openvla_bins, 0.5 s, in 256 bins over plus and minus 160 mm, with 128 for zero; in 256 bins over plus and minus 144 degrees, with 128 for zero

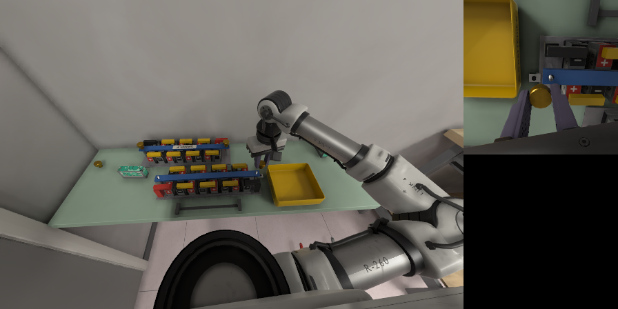R 106 31 551, 0 67 75, -95 23 -21, 26. Base. Head -6 48. Camera 543, 0 -66 -75

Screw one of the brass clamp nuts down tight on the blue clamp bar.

118 136 125 128 125 125 1 128 128 128 128 128
